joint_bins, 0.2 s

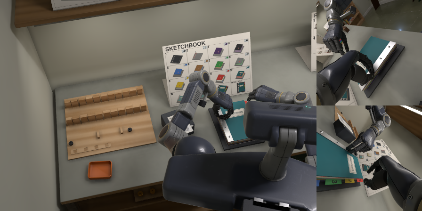R joints 2 48 -19 42 78 -61 -98, 659 27 96, 38 41 -83, 4 89 46, 9, tips 15 30 124, 15 64 126, 6 44 74, -10 40 66, -21 39 60. L joints 24 55 -45 48 72 -87 -81, 578 154 62, 0 0 -100, -2 100 0, 16, tips 14 -31 124, 24 -62 125, 7 -62 126, -10 -43 55, -22 -42 50. Torso joints 602. Base. Camera -494 141 1422, 61 18 -77, 23 -97 -4

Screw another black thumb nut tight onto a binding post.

128 128 128 127 128 128 127 24 128 128 128 128 128 128 128 128 128 128 128 128 128 128 128 148 103 121 179 97 159 208 56 128 129 128 128 127 128 128 127 128 128 128 128 128 128 128 128 128 128 128
